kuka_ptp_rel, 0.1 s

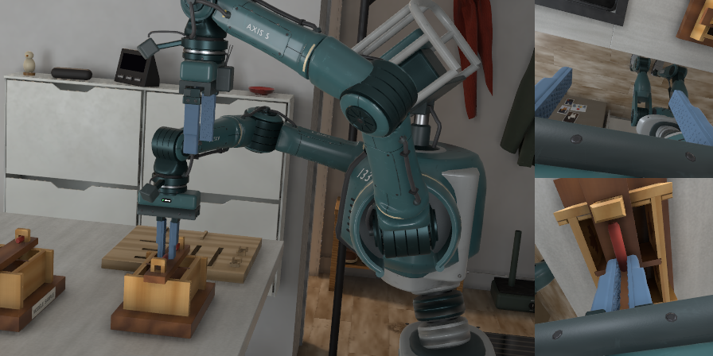R joints 103 2 -96 71 -76 89 -22, 482 51 1040, 0 0 -100, 100 0 0, 10. L joints -12 138 38 82 137 -109 22, 377 335 1313, 0 0 -100, 0 -100 0, 110. Torso joints 403. Base. Camera 125 1651 1545, 11 -97 -21, -99 -12 7

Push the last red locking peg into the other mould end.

R: PTP_REL {A1 -0.08, A2 -0.57, A3 -0.01, A4 -0.60, A5 -0.02, A6 0.00, A7 -0.02}
R: GRIP(0.0)
